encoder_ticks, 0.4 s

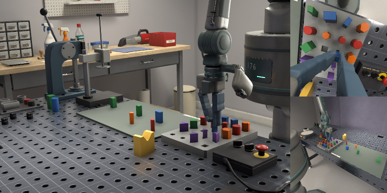R joints -21 56 111 8 12 1, 481 176 66, -1 3 -100, -22 98 3, 8. Torso joints 404. Base. Camera 1148 1090 425, -41 -88 -24, -90 43 -4
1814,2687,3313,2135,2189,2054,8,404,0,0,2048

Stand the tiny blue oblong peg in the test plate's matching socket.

1813,2710,3302,2143,2177,2047,0,404,0,0,2048
